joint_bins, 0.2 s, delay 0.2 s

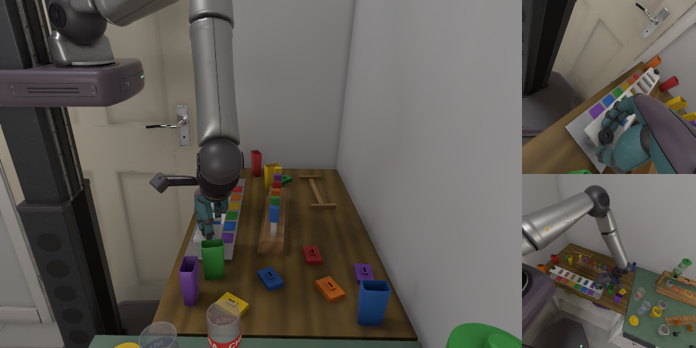R joints 26 77 -26 85 -131 -68 -4, 349 -227 72, 0 -1 -100, -27 96 -1, 28, tips 15 25 124, 24 68 125, 6 69 125, -10 40 66, -21 39 60. Torso joints 946. Camera 438 -843 493, 4 91 -42, 100 -4 1

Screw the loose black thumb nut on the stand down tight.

128 128 128 128 128 128 128 56 128 130 128 128 126 128 128 126 128 128 128 128 128 128 128 128
